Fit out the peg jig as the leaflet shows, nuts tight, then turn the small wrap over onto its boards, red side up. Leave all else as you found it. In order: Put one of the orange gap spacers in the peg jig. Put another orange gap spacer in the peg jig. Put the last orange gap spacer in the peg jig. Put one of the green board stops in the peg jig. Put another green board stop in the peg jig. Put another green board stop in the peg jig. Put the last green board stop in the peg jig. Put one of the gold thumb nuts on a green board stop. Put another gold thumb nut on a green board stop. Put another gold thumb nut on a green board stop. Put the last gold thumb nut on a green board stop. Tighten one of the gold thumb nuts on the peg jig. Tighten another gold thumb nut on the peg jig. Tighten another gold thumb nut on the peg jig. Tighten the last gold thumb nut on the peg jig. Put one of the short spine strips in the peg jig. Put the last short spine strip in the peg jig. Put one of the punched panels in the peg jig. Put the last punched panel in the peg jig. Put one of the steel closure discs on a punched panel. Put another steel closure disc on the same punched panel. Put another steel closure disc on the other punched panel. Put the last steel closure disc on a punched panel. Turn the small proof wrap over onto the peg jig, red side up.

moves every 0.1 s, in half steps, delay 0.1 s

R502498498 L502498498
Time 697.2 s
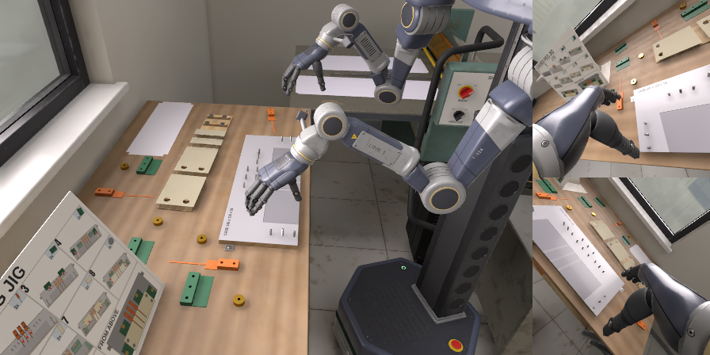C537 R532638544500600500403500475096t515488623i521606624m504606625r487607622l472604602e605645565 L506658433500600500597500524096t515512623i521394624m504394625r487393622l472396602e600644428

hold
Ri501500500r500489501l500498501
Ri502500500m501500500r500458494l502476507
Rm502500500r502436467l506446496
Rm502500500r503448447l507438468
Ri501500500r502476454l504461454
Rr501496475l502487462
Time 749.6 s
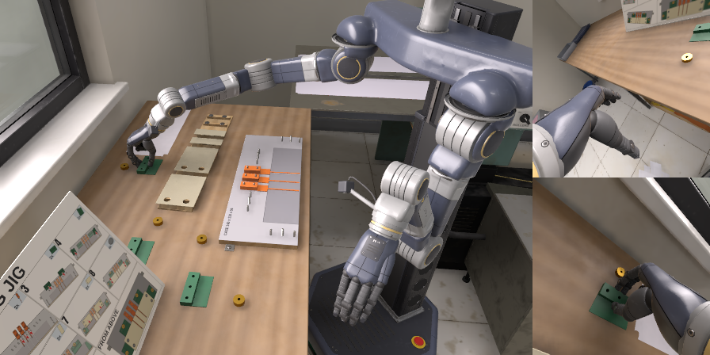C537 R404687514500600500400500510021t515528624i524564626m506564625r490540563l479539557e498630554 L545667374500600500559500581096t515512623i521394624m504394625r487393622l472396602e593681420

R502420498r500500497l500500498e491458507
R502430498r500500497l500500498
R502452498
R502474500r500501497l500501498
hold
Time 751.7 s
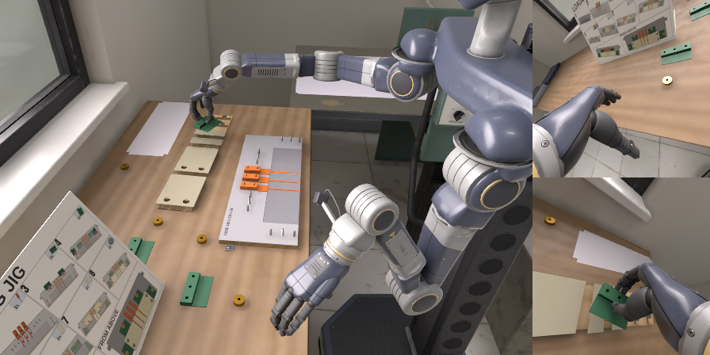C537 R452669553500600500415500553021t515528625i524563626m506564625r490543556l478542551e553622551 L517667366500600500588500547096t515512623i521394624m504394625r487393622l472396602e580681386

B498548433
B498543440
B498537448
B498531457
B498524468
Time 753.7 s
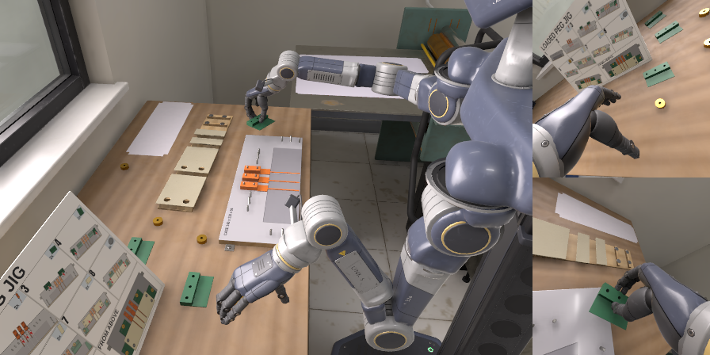C537 R493669553500600500420499560021t515528625i524563626m506564625r490543556l478542551e594625533 L496667368500600500599500517096t515512623i521394624m504394625r487393622l472396602e562681367

R504498402500452500500e514508501
R504500404498452500500
R505502414498454500500
R506506430498462500500
R504514456500478500500
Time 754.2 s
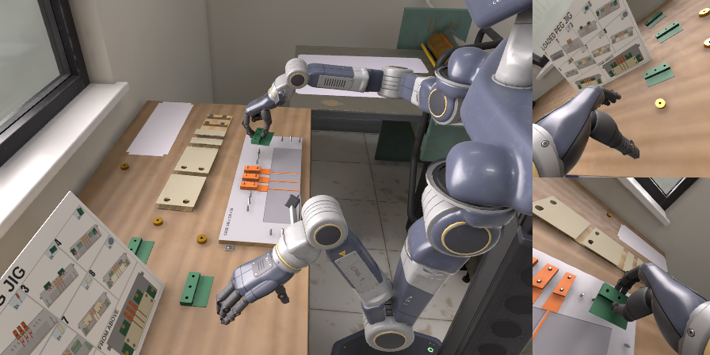C537 R494669527500600500402500519021t515528625i524563626m506564625r490543556l478542551e598628533 L496667368500600500599500517096t515512623i521394624m504394625r487393622l472396602e562681367

R502522478
R501520490
R500512496498500500500
R502510500e498498500
R502510500
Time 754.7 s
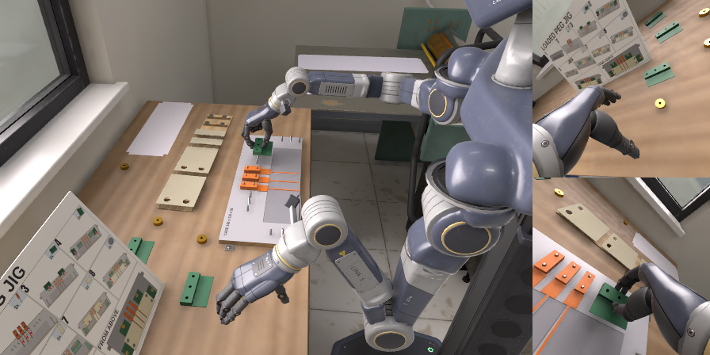C537 R495674521500600500400500509021t515528625i524563626m506564625r490543556l478542551e598631532 L496667368500600500599500517096t515512623i521394624m504394625r487393622l472396602e562681367

hold
R502500498
hold
hold
R500508498502502498500
R500516496504502498500
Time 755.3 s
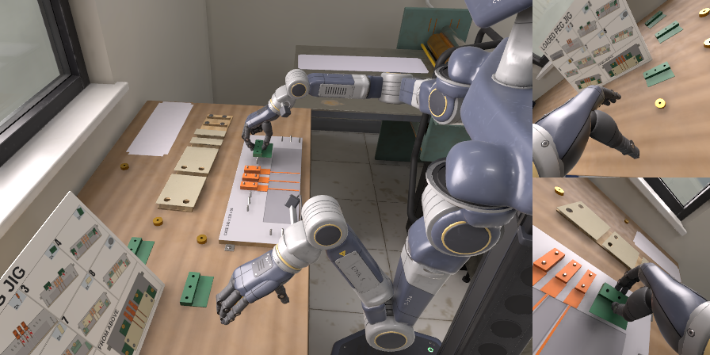C537 R495676521500600500400500509021t515528625i524563626m506564625r490543556l478542551e598631532 L496667368500600500599500517096t515512623i521394624m504394625r487393622l472396602e562681367

R500518496
R500516496
R500516498
R502518498
R502516498
